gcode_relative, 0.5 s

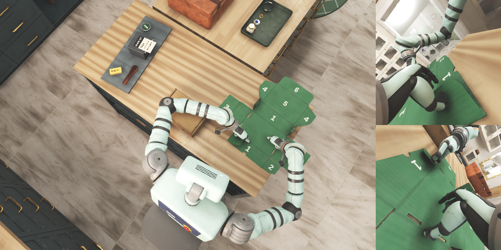R 557 -170 13, 14 -4 -99, 23 97 0, 46, tips 11 1 104, 13 82 104, 5 37 62. L 473 -32 19, -3 -31 -95, -6 95 -31, 14, tips 14 -20 89, 14 -58 91, 5 -37 59. Base. Camera 76 -33 1444, 20 20 -96, 60 -80 -4

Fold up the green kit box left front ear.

T1 G91 G1 X0.0 Y0.0 Z0.0 A0.0 B0.0 C0.0 S30.9
T1 M100 (index) 0.1 -1.2 -0.6
T2 G91 G1 X1.0 Y11.8 Z51.7 A4.9 B0.7 C0.0 S28.1
T2 M100 (thumb) -0.2 8.9 0.8
T2 M100 (index) 0.3 -4.5 -0.1
